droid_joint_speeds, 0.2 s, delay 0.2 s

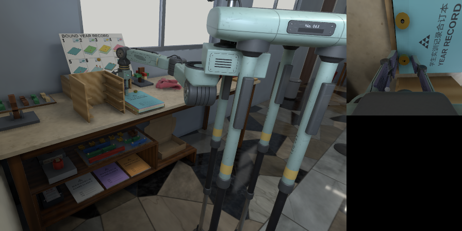R joints 79 92 -86 60 90 -94 119, 659 -495 59, 0 0 -100, -68 74 0, 36. Torso joints 621. Base. Camera 300 802 521, 3 -91 -42, -100 -6 6

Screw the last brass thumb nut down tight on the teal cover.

[0.11, 0.13, 0.16, 0.20, 0.02, -0.09, -0.23, 0.59, 0.000, 0.000, 0.000, 0.00]
